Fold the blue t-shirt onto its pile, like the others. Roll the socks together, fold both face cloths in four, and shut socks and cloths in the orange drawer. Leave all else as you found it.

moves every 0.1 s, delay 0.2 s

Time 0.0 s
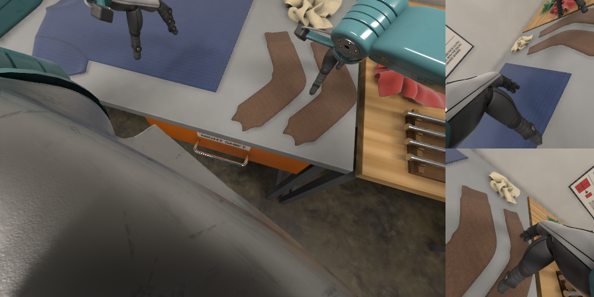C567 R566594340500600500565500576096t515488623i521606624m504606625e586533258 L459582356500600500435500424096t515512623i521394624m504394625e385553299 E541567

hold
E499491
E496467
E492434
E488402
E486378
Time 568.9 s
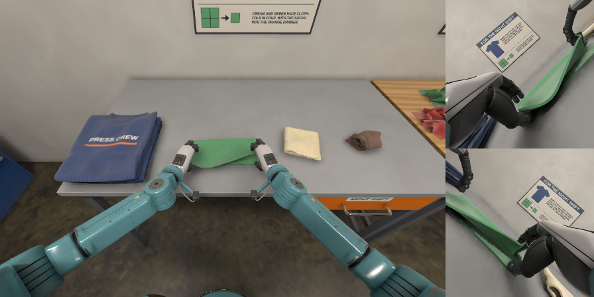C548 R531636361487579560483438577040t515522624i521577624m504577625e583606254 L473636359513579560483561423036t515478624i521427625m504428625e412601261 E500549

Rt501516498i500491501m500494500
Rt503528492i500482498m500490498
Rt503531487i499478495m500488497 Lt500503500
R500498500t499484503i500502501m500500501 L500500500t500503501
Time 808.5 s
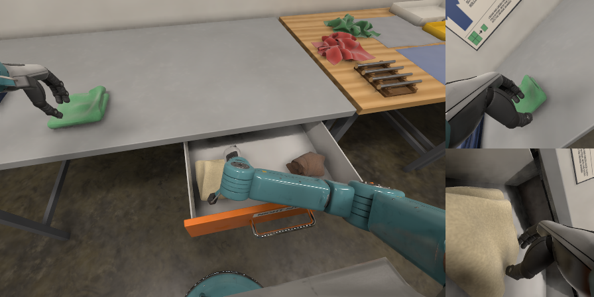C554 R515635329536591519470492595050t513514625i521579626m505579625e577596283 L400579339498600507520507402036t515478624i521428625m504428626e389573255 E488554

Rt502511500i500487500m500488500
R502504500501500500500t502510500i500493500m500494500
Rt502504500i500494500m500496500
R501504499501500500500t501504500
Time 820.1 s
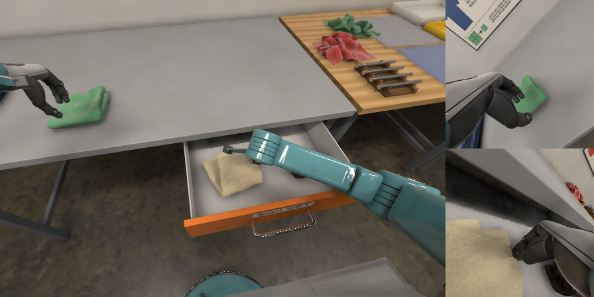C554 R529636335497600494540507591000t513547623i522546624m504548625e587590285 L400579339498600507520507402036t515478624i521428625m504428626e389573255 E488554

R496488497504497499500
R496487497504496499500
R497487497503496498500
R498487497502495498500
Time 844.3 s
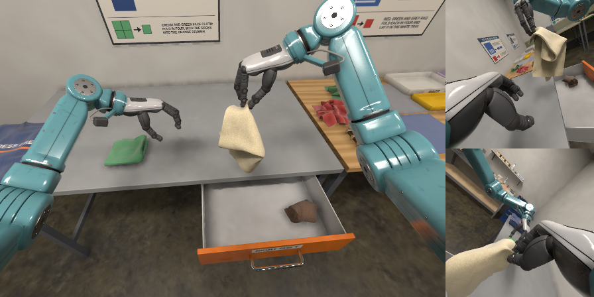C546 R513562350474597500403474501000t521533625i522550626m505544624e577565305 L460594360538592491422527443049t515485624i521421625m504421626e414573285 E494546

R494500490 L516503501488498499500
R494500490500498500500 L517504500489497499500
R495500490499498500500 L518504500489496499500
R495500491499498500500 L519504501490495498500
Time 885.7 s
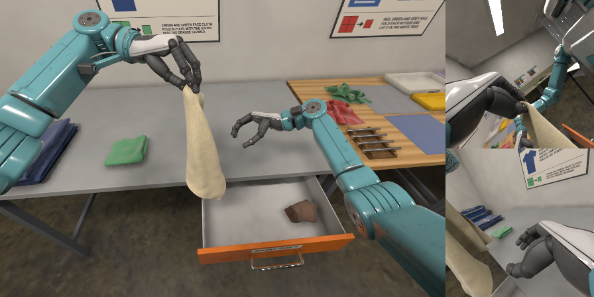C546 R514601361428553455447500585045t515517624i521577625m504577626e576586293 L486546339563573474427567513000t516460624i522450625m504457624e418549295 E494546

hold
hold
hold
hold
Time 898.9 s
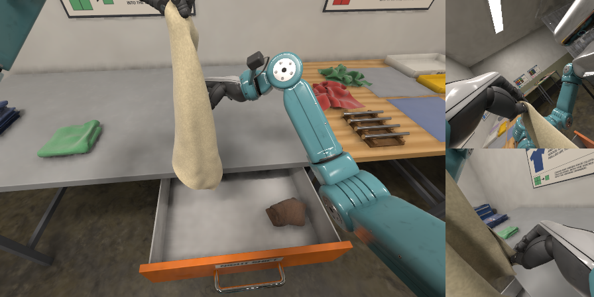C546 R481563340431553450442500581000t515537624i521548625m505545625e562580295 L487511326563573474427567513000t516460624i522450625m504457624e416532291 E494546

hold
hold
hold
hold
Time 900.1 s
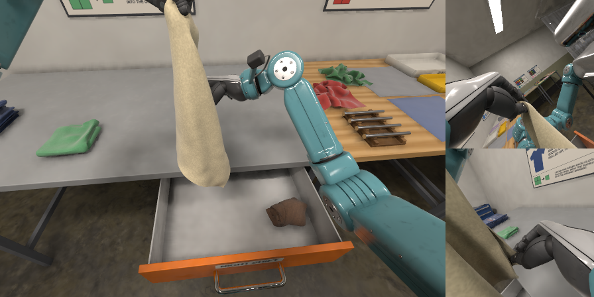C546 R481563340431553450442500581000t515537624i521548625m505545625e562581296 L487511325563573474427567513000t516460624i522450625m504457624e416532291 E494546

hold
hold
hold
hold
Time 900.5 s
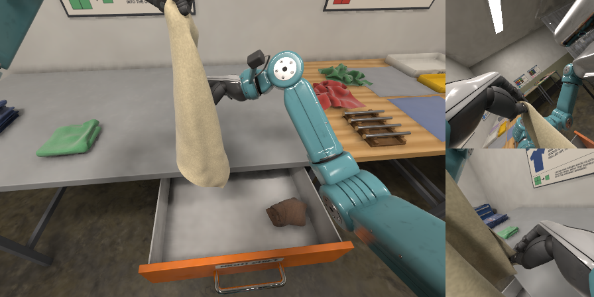C546 R481563340431553450442500581000t515537624i521548625m505545625e562581296 L487511325563573474427567513000t516460624i522450625m504457624e416532291 E494546

hold
hold
hold
hold
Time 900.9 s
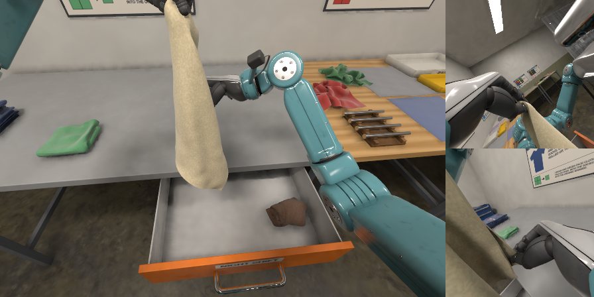C546 R481563340431553450442500581000t515537624i521548625m505545625e562581296 L487511325563573474427567513000t516460624i522450625m504457624e416532291 E494546

hold
hold
hold
hold
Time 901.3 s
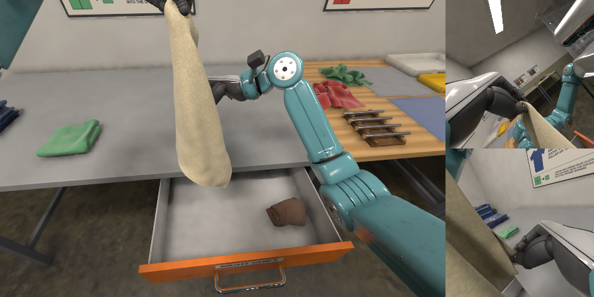C546 R481563340431553450442500581000t515537624i521548625m505545625e562581296 L487511325563573474427567513000t516460624i522450625m504457624e416532291 E494546

hold
hold
hold
hold
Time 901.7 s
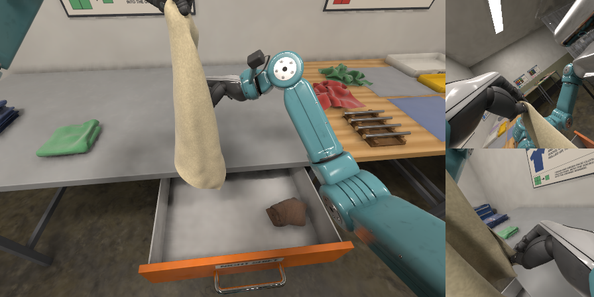C546 R481563340431553450442500581000t515537624i521548625m505545625e562581296 L487511325563573474427567513000t516460624i522450625m504457624e416532291 E494546

hold
hold
hold
hold
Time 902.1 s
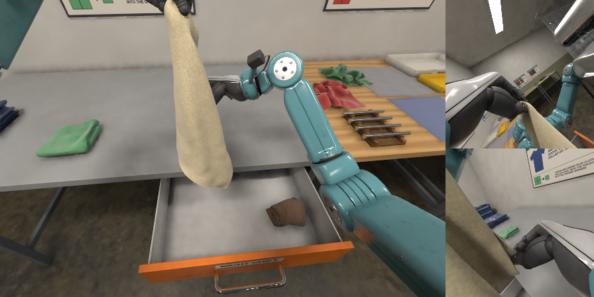C546 R481563340431553450442500581000t515537624i521548625m505545625e562581296 L487511325563573474427567513000t516460624i522450625m504457624e416532291 E494546

hold
hold
hold
R501498505502499499500e504493505 L502501500502501501500
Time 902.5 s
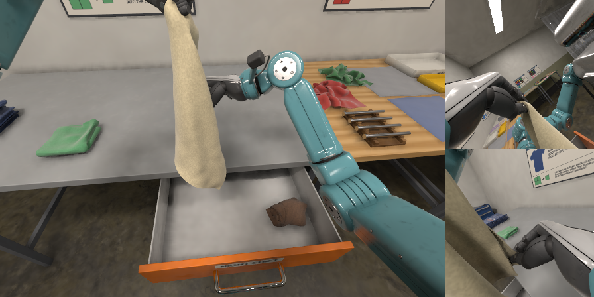C546 R481563340431553450442500581000t515537624i521548625m505545625e562581296 L487511325563573474427567513000t516460624i522450625m504457624e416532291 E494546

R502496512505498498500e508485510 L504502500504501502500
R505493518508497498500e509477513 L506504500506502503500
R506491522509496497500e506473514 L507505500507503504500
R507490523510495497500e501473513 L509506500507503505500
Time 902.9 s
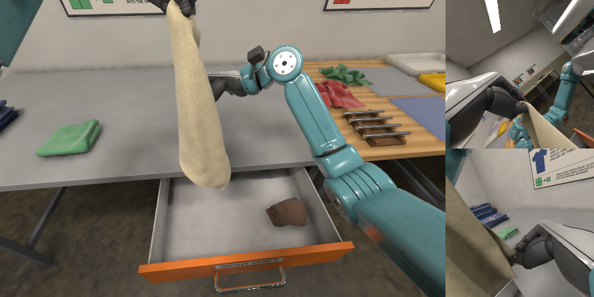C546 R482562343433556451440497580000t515537624i521548625m505545625e564577297 L488511325561575476426565517000t516460624i522450625m504457624e417531292 E494546

R508491524511495497500 L510506501507503505500
R509491523511496497500 L510506501508503504500
R509490521510496497500 L510506500508503504500
R509490519510496496500m501488493 L510507501508503504500
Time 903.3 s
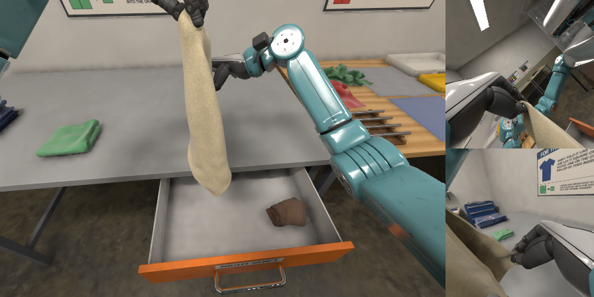C546 R486558354440567457433487573000t515538624i521548625m505545624e564564304 L492514326555582483423557528000t516460624i522450625m504457623e421528293 E494546

R509490519511496496500 L511507501508503504500
R511490518511496497500 L512507501509503504500
R512489516511497497500 L512506500509504503500
R513489515511498497500 L513507501510504502500
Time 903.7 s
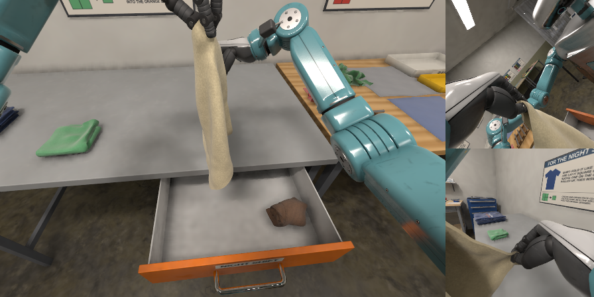C546 R490554363446576464428480566000t515538624i521548625m504545625e562554307 L497518327549587491421548538000t516460624i522450625m504457623e425526293 E494546

R513490515511499497500 L513508502510505501500
R514490515511499497500 L513508502510506501500
R515489514512499497500 L513508502510505501500
R516489514512499498500 L514508502510505500500
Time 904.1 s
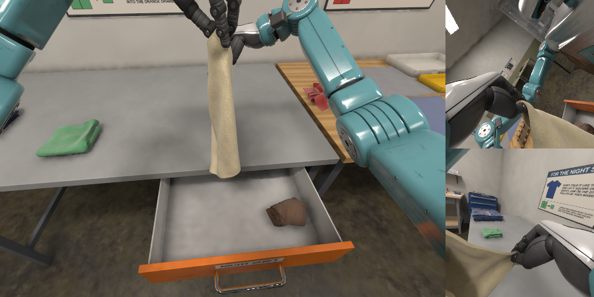C546 R496550369450583475425473561000t515538624i521548625m504545625e562547308 L502521328547588500423541550000t516459624i522450625m504457623e430526294 E494546

R516488513512498498500 L515509502510505500500
R517488513511498497500 L516510503510505501500
R518488512511499497500 L516510503511505501500
R519489512511499497500 L516509503511506500500
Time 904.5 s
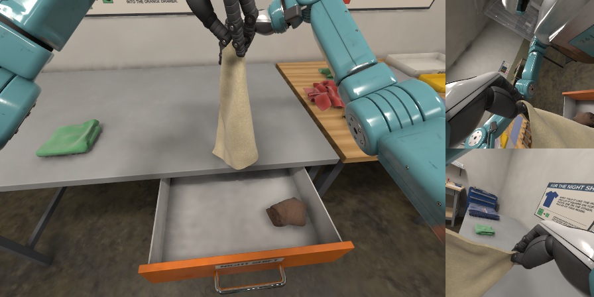C546 R502546375453587487423466554000t515538624i521548625m504545625e563543308 L507524329547588508427533559000t516459624i522450625m504457623e433526294 E494546

R519489512511499497500 L517509504510506500500
R520488511511499497500 L518509504510505501500
R521488510512499498500 L518510504510505501500e511496499
R522488509512498498500 L518510504511505501500e510494499
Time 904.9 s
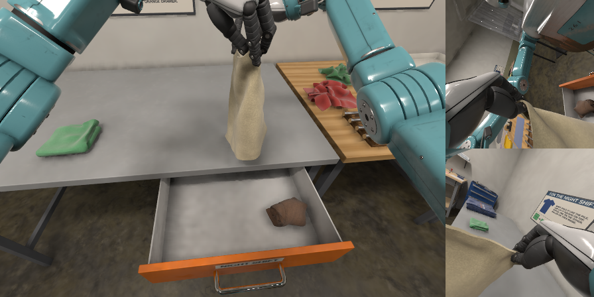C546 R511540381457590502420461546000t515538624i521549625m504545625e566536308 L516529331547586519432521570000t516459624i522450625m504457623e440526295 E494546

R521488508511498497500 L518510505510505500500e511495499
R517489506508499498500 L515508504508504500500e510496499
R512494504506500499500 L510506502506503500500e506496500
R506497502 L505502501e501497499
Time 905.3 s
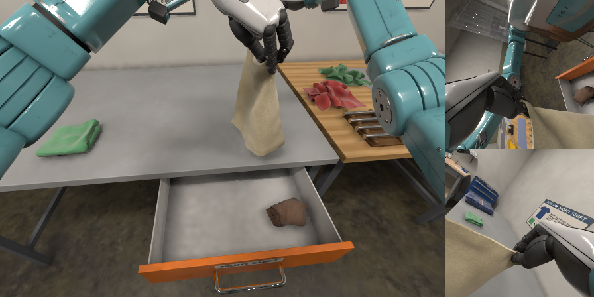C546 R520536385460590515418457538000t515538624i521549625m504545625e569532308 L523533333548583527437511577000t516459624i522450626m504457623e445524295 E494546

R502499500501500499500
hold
hold
hold
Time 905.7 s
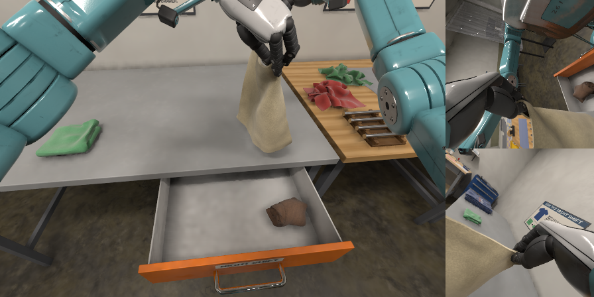C546 R522535386460590518418456537000t515538624i521549625m504545625e570533308 L524533334548583529438509578000t516459624i522450626m504457623e445523294 E494546

hold
hold
hold
hold
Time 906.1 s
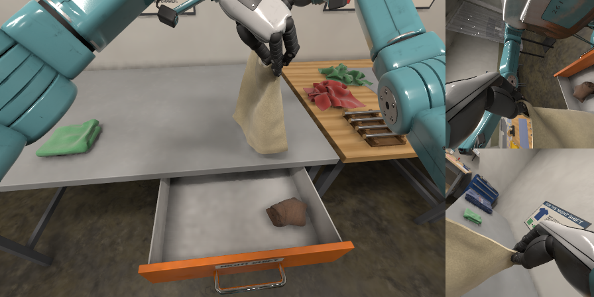C546 R522535386460590518418456537000t515538624i521549625m504545625e570532308 L524533334548583529438509578000t516459624i522450626m504457623e445523294 E494546

hold
hold
hold
hold
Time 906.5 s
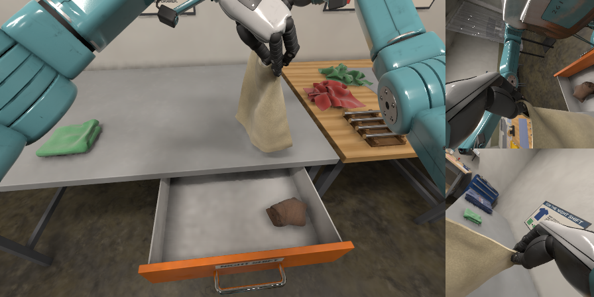C546 R522535386460590518418456537000t515538624i521549625m504545625e570532308 L524533334548583529438509578000t516459624i522450626m504457623e445523294 E494546

hold
hold
hold
hold
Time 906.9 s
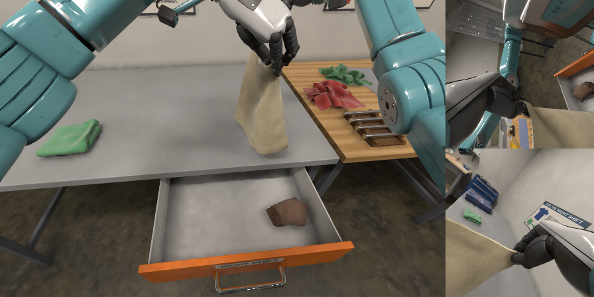C546 R522535386460590518418456537000t515538624i521549625m504545625e570532308 L524533334548583529438509578000t516459624i522450626m504457623e445523294 E494546

hold
hold
hold
hold
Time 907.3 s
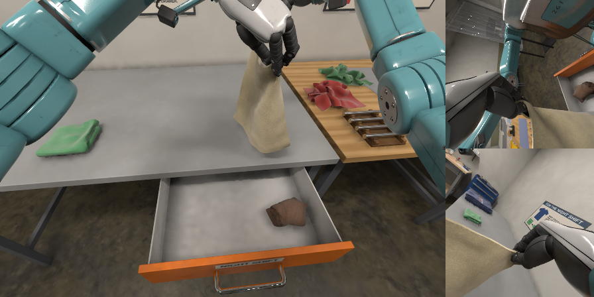C546 R522535386460590518418456537000t515538624i521549625m504545625e570532308 L524533334548583529438509578000t516459624i522450626m504457623e445523294 E494546

hold
hold
hold
hold
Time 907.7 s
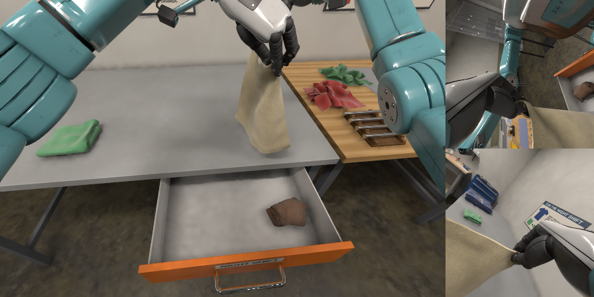C546 R522535386460590518418456537000t515538624i521549625m504545625e570532308 L524533334548583529438509578000t516459624i522450626m504457623e445523294 E494546

hold
hold
hold
hold
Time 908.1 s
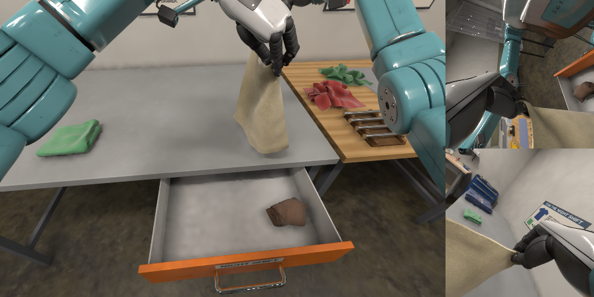C546 R522535386460590518418456537000t515538624i521549625m504545625e570532308 L524533334548583529438509578000t516459624i522450626m504457623e445523294 E494546

hold
hold
hold
hold
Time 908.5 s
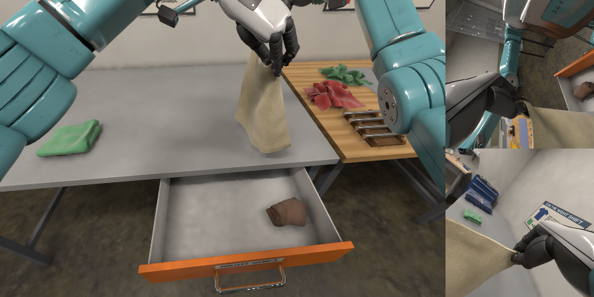C546 R522535386460590518418456537000t515538624i521549625m504545625e570532308 L524533334548583529438509578000t516459624i522450626m504457623e445523294 E494546

hold
hold
hold
hold
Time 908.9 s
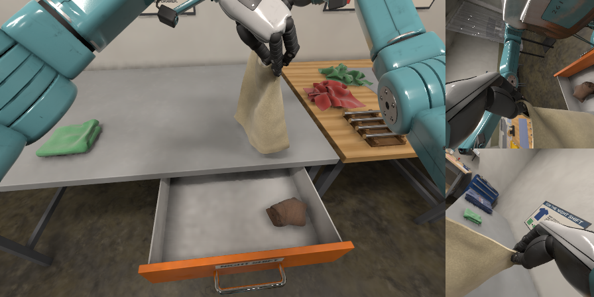C546 R522535386460590518418456537000t515538624i521549625m504545625e570532308 L524533334548583529438509578000t516459624i522450626m504457623e445523294 E494546

R497504500 L497504500501501500500
R494509501 L493509500e488504501
R490515501500501500500 L489514500502502499500e482506502
R488518500500502500500 L487516500502502498500e478511501
R487518500 L486517500502502498500e479513501
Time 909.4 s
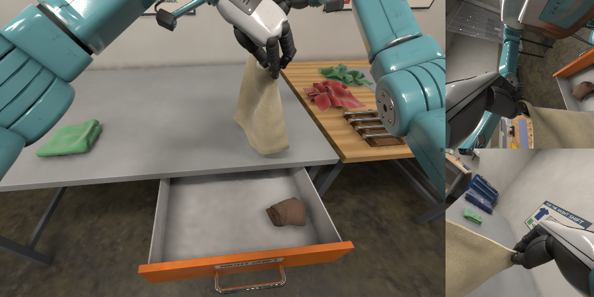C546 R520537386460590518418456537000t515538624i521549625m504545625e569536308 L522536334549582529439508579000t516459624i522450626m504457623e441525295 E494546

R487517500500502501500 L485517500502502499500
R485516500 L485516499503502499500
R485517500500502500500 L484516499502501499500t504464479
R484516499 L483515499502501499500
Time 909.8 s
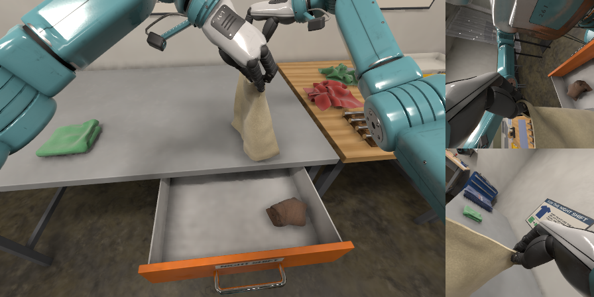C546 R515544386460590519419456539000t515538624i521549625m504545625e569542308 L517542334552580531441507580000t516459624i522450626m504457623e434529295 E494546

R483515499501502501500 L483514499502501498500
R483515499 L483514499502501498500
R482514499500502500500 L482515499502501499500
R482514499500502500500 L482514499502501499500
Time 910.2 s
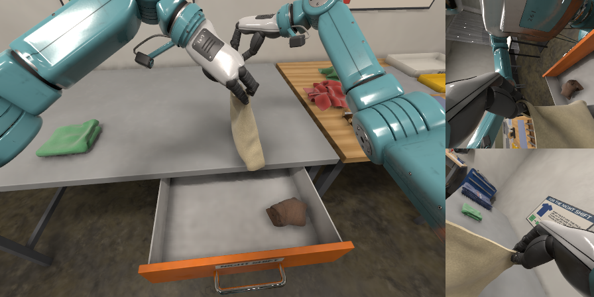C546 R508552386460589521421455541000t515538624i521549625m504545625e567550307 L509549333554577533442506581000t516459624i522450626m504457623e423537294 E494546

R482514499 L482514499502501499500
R483514499501502501500 L482514499502501499500
R483515499 L483514499502501499500
R484515499500502501500 L483515499502501499500
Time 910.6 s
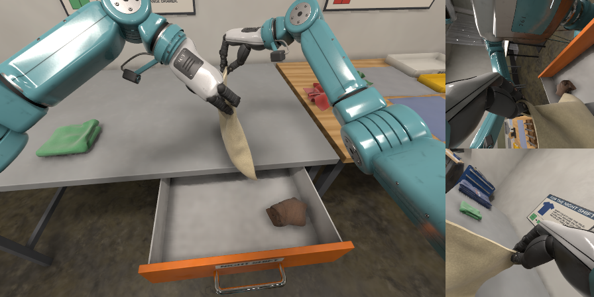C546 R500557385461589522422455543000t515538624i521549625m504545625e564554307 L502555333556575535443504582000t516459624i522450626m504457623e416542292 E494546

R484515500500502501500 L483515499
R484516500501503500500 L483515499502500499500
R484516499501503500500 L484515499
R484516499501502501500 L484515499502500499500
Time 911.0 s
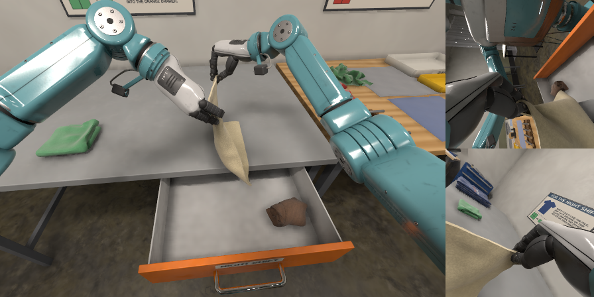C546 R493564385460589523424454545000t515538624i521549625m504545625e561559306 L495561332557574536444503583000t516459624i522450626m504457623e409547288 E494546

R484516499500502501500 L484515499
R484516499500503501500 L484515498501501499500
R484516499501503501500 L484515499502500499500
R485517499 L484516499
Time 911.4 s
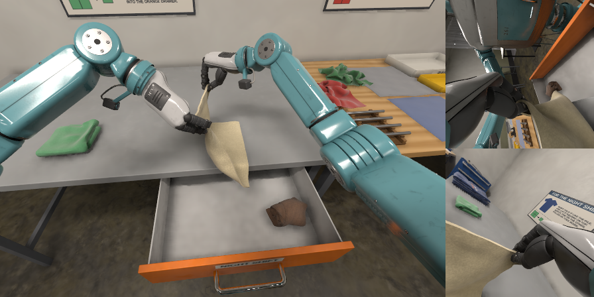C546 R486571385461588525426453548000t515538624i521549625m504545625e557563304 L488568332558572538444502583000t516459624i522450626m504457623e404552285 E494546

R485516499501502500500 L484515499502500500500
R485516499500503501500 L484515499
R485517499500503501500 L484516499502500499500
R484517499501502501500 L485516499e488506489
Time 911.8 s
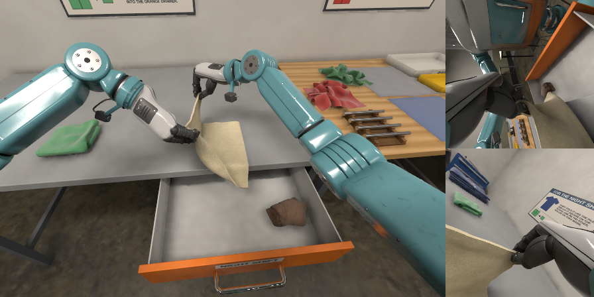C546 R480577384461588527427452549000t515538624i521549625m504545625e554565303 L482573332559571540444500583000t517458624i522450626m504457623e400555282 E494546

R485517499501502500500 L484516499501500499500
R485516499501502500500 L485515499501500498500
R486517499501502501500 L485515499501499498500
R485517499500502501500e491502497 L485515499501499499500
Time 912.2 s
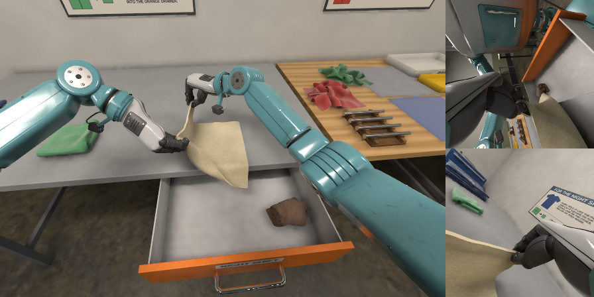C546 R473585384461587529430451552000t515538624i521549625m504545625e549569301 L474581331560569541444500583000t517458624i522450626m504457623e395559276 E494546

R486517499500502501500e493499499 L485516499501499499500
R485516499501502501500e493498500 L485516499501499499500
R485518499e491498499 L485515500501499499500
R486518499501502500500e490497499 L485515500501499499500
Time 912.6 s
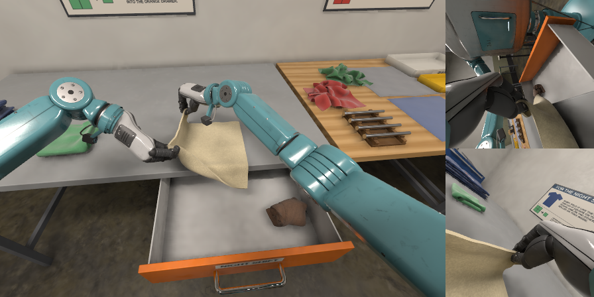C546 R467592384460586531432450554000t515538624i521549625m504545625e545569300 L468588331561567543442500582000t517458624i522450626m504457623e391563272 E494546

R487516499e489497498 L485515499501499498500
R489512499501501501500e490497499 L489512499
R493510500500501501500e492498499 L492509500
R497505500500501500500e496498499 L496505500501500500500
